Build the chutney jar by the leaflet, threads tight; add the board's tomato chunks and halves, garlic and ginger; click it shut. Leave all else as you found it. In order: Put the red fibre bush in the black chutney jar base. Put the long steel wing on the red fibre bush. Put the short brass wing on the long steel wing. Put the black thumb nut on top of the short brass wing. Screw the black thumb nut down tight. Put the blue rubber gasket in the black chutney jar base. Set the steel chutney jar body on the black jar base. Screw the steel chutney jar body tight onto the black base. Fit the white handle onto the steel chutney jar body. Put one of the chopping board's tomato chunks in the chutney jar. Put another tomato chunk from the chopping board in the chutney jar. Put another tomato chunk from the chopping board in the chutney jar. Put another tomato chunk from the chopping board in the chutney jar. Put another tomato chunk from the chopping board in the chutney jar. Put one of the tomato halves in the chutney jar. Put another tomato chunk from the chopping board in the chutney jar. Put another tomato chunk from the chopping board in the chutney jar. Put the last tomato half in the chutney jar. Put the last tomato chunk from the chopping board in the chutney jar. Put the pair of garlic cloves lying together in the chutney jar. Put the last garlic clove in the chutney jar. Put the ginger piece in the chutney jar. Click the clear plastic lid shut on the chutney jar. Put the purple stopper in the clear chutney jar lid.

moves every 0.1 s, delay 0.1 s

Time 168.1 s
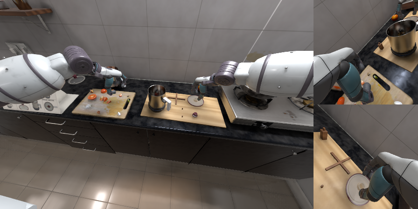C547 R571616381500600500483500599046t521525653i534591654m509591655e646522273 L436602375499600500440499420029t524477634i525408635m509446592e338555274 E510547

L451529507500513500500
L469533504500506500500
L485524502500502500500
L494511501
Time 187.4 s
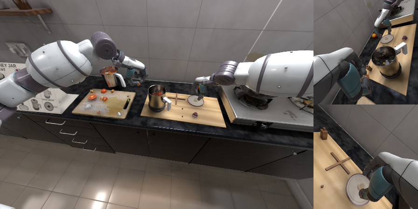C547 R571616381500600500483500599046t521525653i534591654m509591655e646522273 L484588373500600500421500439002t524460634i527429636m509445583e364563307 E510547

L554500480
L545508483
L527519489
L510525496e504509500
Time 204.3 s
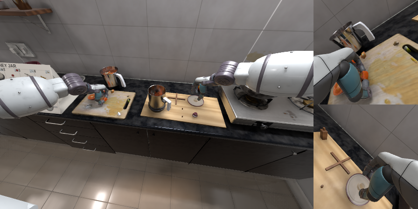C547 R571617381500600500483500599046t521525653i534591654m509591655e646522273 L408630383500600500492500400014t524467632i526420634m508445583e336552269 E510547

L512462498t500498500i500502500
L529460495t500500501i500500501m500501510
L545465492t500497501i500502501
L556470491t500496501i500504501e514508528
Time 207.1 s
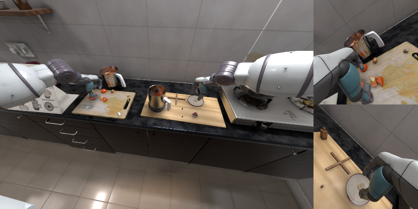C547 R571617381500600500483500599046t521525653i534591654m509591655e646522273 L401616386500600500492500400030t524477634i524407637m508446593e334549266 E510547

L502516498
L502522499
L500523500
L500524499
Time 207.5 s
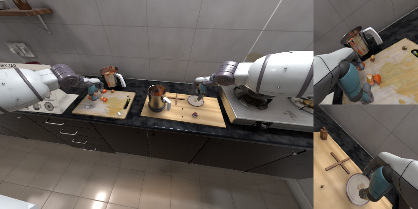C547 R571617381500600500483500599046t521525653i534591654m509591655e646522273 L402625386500600500492500400030t524477634i524407637m508446593e334551267 E510547

L500522499
L500519500e501503502
L500514500e501500503
L500507500
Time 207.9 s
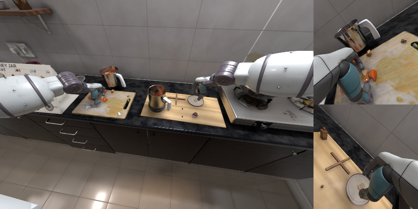C547 R571617381500600500483500599046t521525653i534591654m509591655e646522273 L402631385500600500492500400030t524477634i524407636m508446593e335552268 E510547

hold
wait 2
Lt500498499i500501499
Lt500495499i501505499
hold
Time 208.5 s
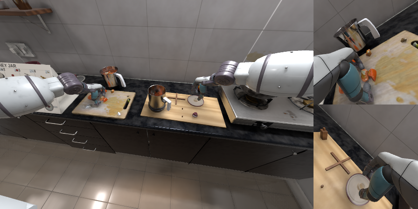C547 R571616381500600500483500599046t521525653i534591654m509591655e646522273 L402631385500600500492500400029t524476634i524407635m508446593e335552268 E510547

Li501505500
Lt500498499i500505500
Lt500496500
L500501500i500505500
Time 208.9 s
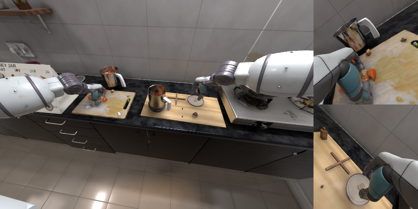C547 R571616381500600500483500599046t521525653i534591654m509591655e646522273 L402631385500600500492500400021t524471633i525414635m508446593e335552268 E510547

Lt500497500i500504500
Lt500501500i500501500
Lt500500499i500501499m500500497
Lm500501496
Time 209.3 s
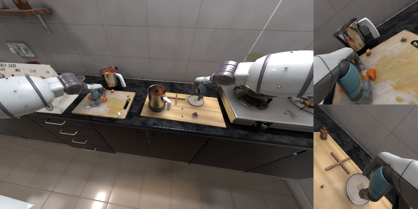C547 R571616381500600500483500599046t521525653i534591654m509591655e646522273 L402631385500600500492500400020t524471634i525416635m508446593e335552268 E510547

Lt500497499i500503500
Lm500500496
L500500500m500500496
L500499500m500500496
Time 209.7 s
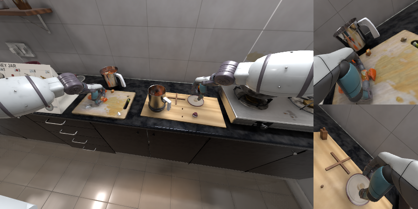C547 R571616381500600500483500599046t521525653i534591654m509591655e646522273 L402631385500600500492500400018t524469633i525416635m508446587e335552268 E510547

L500495500t500498499i500503499m500500497
L501488500t500498500m500499498
L505474500t500498500i500503499m500499498
L512461498
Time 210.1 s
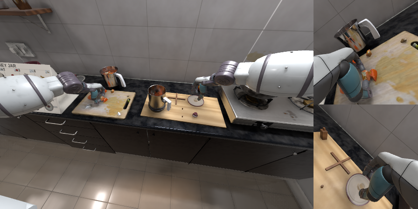C547 R571616381500600500483500599046t521525653i534591654m509591655e646522272 L402628385500600500492500400016t524468633i526417635m508446584e335550267 E510547

L530459495t500498499
L548466491t500497499i500503500
L560471490
L562473489e516511531
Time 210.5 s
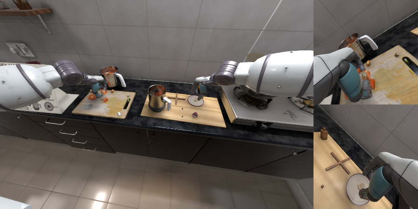C547 R571616381500600500483500599046t521525653i534591654m509591655e646522273 L417612382500600500492500400016t524468633i526418635m508446583e337552273 E510547

L563474489e519511535
L563474489e523511539
L563474488
L563473488
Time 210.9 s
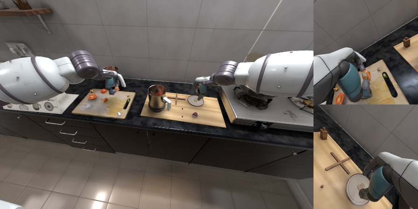C547 R571617381500600500483500599046t521525653i534591654m509591655e646522273 L446600377500600500493500400015t524468633i526418635m508446583e347557289 E510547

L563474489
L563475489e540506547
L564479488e545504547
L565484488e549505546
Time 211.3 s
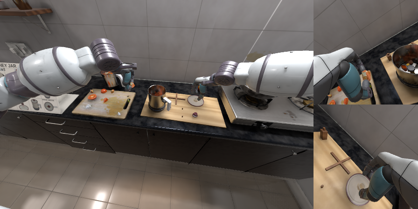C547 R571617381500600500483500599046t521525653i534591654m509591655e646522273 L473590371500600500493500400015t524468633i526418635m508446583e364560308 E510547

L566493487e554507544
L563499488e553509538
L544511492e538511523
L522522496e518513508
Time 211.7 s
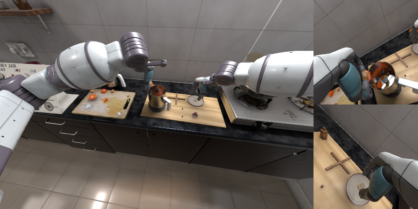C547 R571617381500600500483500599046t521525653i534591654m509591655e646522273 L496588367500600500492500400015t524468633i526418635m508446583e385564323 E510547

L505519498500500499500e503509499
hold
hold
hold
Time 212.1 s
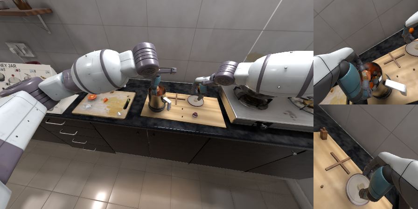C547 R571617381500600500483500599046t521525653i534591654m509591655e646522273 L499594366500600500493500400015t524468633i526418635m508446583e386566323 E510547

hold
hold
Lt500499499i500502499
L499501500t500499500i500501500
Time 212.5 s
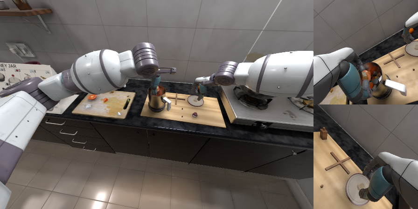C547 R571617381500600500483500599046t521525653i534591654m509591655e646522273 L499594366500600500492500400015t524468633i526418635m508446583e386566323 E510547

Lt500501500i500499500
L498500501
L485494505500504500500t500502500i500498500
L468489510500509500500t500502500
